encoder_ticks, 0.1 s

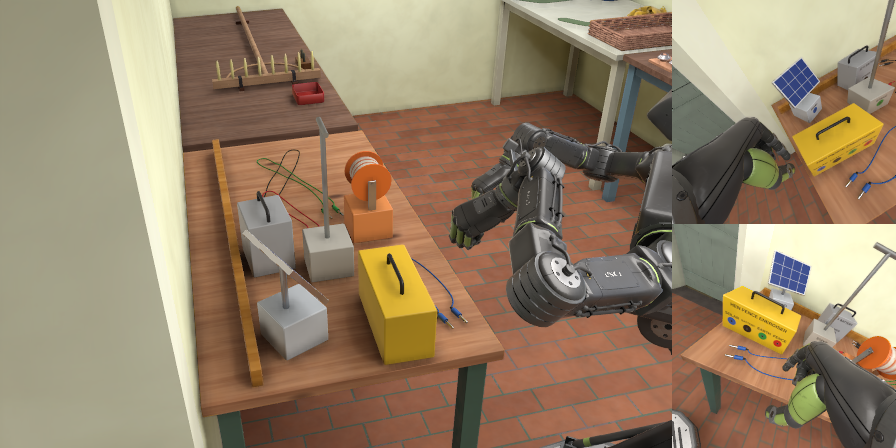R joints 50 49 -38 119 75 -75 22, 438 -128 1009, -10 24 -97, 80 60 6, 38, tips 15 10 125, 15 83 126, 6 44 74, -10 40 66, -21 39 60. L joints 122 58 -89 134 81 -99 113, 400 203 1149, 16 -22 -96, -82 -58 0, 0, tips 15 -37 125, 16 -58 126, 6 -44 74, -10 -40 66, -22 -39 59. Torso joints 426. Base. Camera 103 1300 1891, 40 -75 -53, -89 -46 -3
2612,2606,1614,3407,2897,1196,2301,38,15,10,125,15,83,126,6,44,74,-10,40,66,-21,39,60,3433,2703,1033,3570,2972,926,3333,0,15,-37,125,16,-58,126,6,-44,74,-10,-40,66,-22,-39,59,426,0,0,2048

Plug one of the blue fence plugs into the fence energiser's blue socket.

2608,2522,1566,3343,2868,1224,2253,31,15,18,125,15,79,126,6,44,75,-10,40,67,-21,40,60,3433,2703,1033,3570,2972,926,3333,0,15,-37,125,16,-58,125,6,-44,75,-10,-40,66,-22,-39,60,426,0,0,2048
